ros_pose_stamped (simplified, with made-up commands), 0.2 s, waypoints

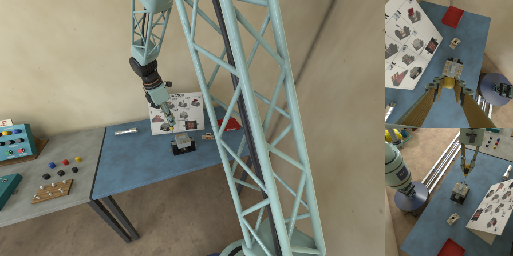R 750 64 249, 7 -26 -96, -99 -15 -3, 31. Base. Head -20 38. Camera 61 180 725, 74 -27 -61, -34 -94 0
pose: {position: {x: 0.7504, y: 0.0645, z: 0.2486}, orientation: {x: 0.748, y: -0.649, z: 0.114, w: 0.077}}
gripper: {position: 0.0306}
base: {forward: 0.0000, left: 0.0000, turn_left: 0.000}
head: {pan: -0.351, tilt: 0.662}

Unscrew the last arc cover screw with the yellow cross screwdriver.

pose: {position: {x: 0.7491, y: 0.0635, z: 0.2477}, orientation: {x: 0.625, y: -0.768, z: 0.099, w: 0.096}}
gripper: {position: 0.0000}
